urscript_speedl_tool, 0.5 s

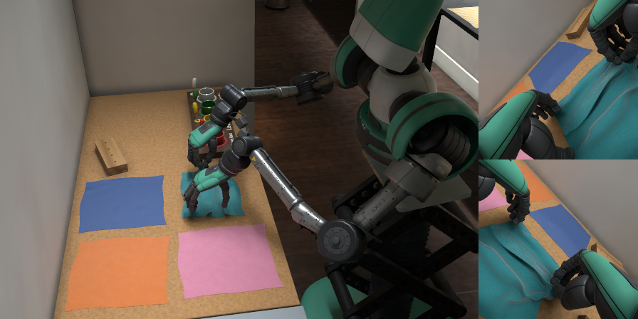R -116 917 1331, 0 100 0, -92 1 -39, 0, tips 14 47 121, 21 57 126, 4 54 124, -12 51 122, -28 53 109. L -94 922 1160, 0 100 -1, 100 0 -9, 64, tips 15 -7 124, 21 -86 125, 4 -86 126, -13 -87 122, -27 -89 109. Base. Camera 1763, -1 56 83, 100 1 0

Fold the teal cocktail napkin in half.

speedl(in_tool([-0.001, -0.001, 0.042, 0.00, 0.00, 0.00]), a=5) # right
rq_move(255) # right
set_thumb([-0.005, -0.027, 0.015]) # right
set_index([0.002, 0.014, 0.008]) # right
set_middle([0.000, -0.003, 0.003]) # right
set_ring([0.000, -0.008, 0.000]) # right
set_little([0.002, -0.009, 0.000]) # right
speedl(in_tool([0.006, 0.007, 0.032, 0.00, 0.00, 0.00]), a=5) # left
rq_move(84) # left
set_thumb([0.000, 0.000, 0.000]) # left
set_index([0.000, 0.000, 0.000]) # left
set_middle([0.000, 0.000, 0.000]) # left
set_ring([0.000, 0.000, 0.000]) # left
set_little([0.000, 0.000, 0.000]) # left
set_base([0.000, 0.000, 0.000])
